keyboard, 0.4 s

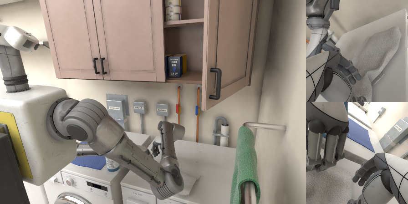R 1 683 993, -4 100 4, -74 -6 67, 38, tips 14 24 134, 25 78 135, 6 79 135, -11 79 131. L -88 679 898, 6 100 2, -94 6 -33, 36, tips 15 -26 134, 25 -78 135, 7 -78 135, -12 -78 132. Camera 754, -2 32 95, 100 5 0

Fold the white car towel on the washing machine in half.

R> d43 r7 s22 e16 thumb 1 -2 1 index 0 1 1 middle 0 0 1 L> d1 r5 w8 q3 z4 thumb 0 2 0
